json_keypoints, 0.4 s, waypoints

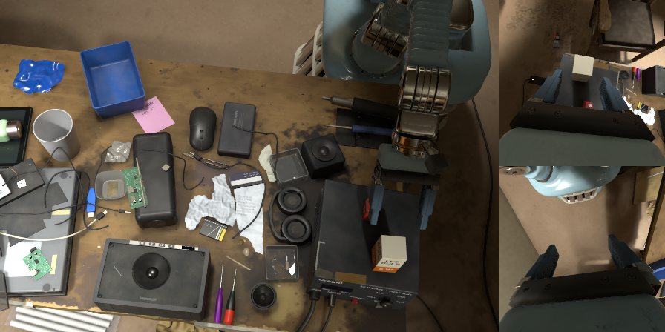R 313 6 294, 0 0 -100, 0 100 0, 94. L 109 815 230, -1 67 -75, 100 1 0, 72. Camera 349 1194 1092, 2 -46 -89, -99 -10 3
{"right": {"points": [312.9, 6.3, 414.0, 312.7, -50.9, 294.1, 312.7, 63.1, 293.9]}, "left": {"points": [109.9, 735.2, 319.9, 155.1, 815.7, 230.5, 63.1, 814.6, 230.3]}}

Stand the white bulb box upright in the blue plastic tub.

{"right": {"points": [312.6, 6.2, 414.0, 312.5, -50.9, 294.0, 312.5, 63.1, 293.9]}, "left": {"points": [109.8, 774.1, 279.1, 154.9, 854.6, 189.7, 62.9, 853.5, 189.6]}}
